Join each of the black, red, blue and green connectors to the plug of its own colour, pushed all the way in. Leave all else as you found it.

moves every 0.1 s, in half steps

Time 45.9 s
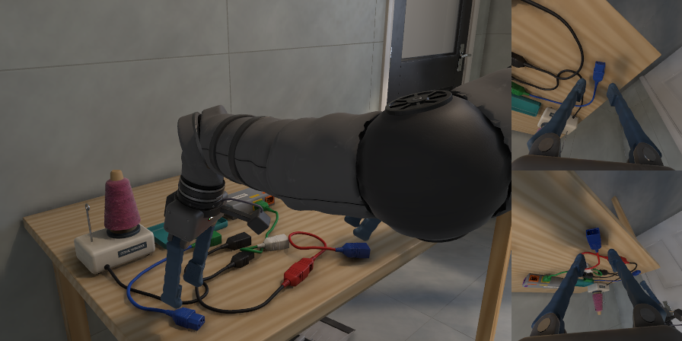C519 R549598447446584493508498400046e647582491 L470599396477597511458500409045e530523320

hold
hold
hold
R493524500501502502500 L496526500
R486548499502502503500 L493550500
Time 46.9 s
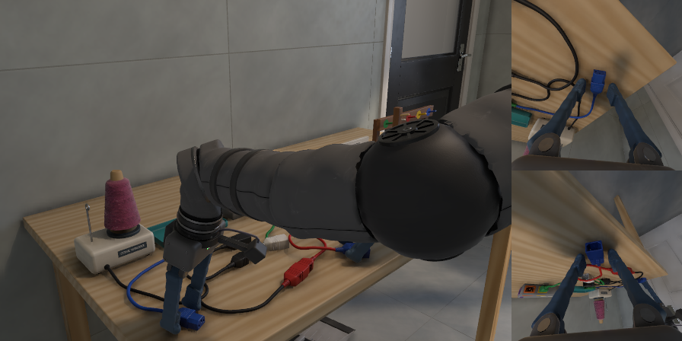C519 R545610446445583495507499400046e649583490 L468611396477597511459500409045e531529324

R499506498
L500502500
R500500500500500500460 L500500500500498500460
R500500500500500500460 L500500500500498500460
R500500500500500500460 L500500500500500500460
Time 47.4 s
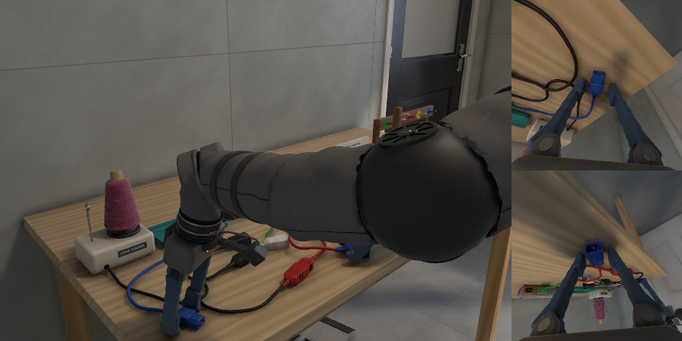C519 R545611446445583495507499400046e650583490 L468612396476597511460500408045e531529324

hold
hold
R500500500500500500473
hold
L500500500500500500466
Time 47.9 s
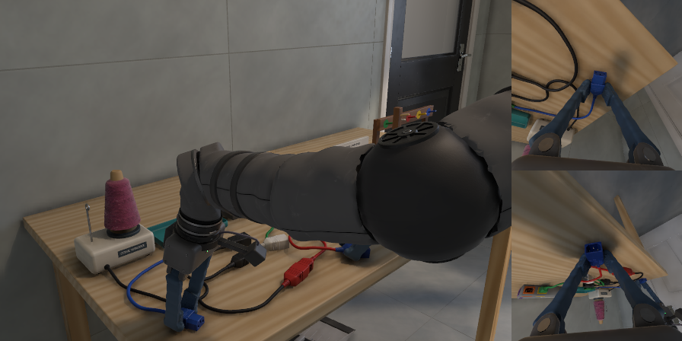C519 R545611446445583495507499400025e650583490 L468612396476597511459500409024e531529324

hold
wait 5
R499488503 L503478505504500507500
R500476504498502501500 L503458510511500515500
R500470507497504499500 L504442514519500524500e512480442
R501472509495506499500 L506440518524502530500
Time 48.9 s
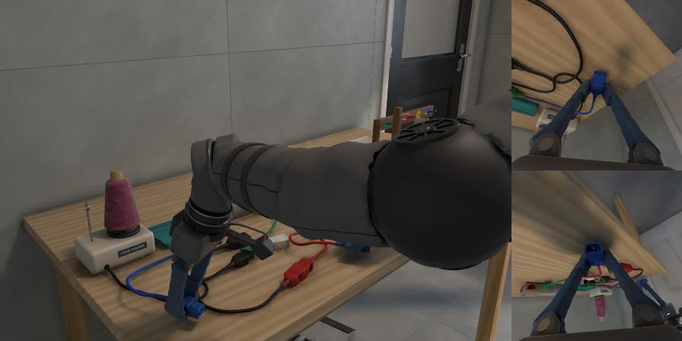C519 R545607447444583495506497400025e649583490 L469605398467593517459502409023e532528319

R500472512492506493500 L508436521528502532500
R500472512487504489500 L513432522529502534500
R498472513485502486500 L515424526531502533500
R497472515481502483500 L518420527532504535500
R498472517480502482500 L521418527532504535500
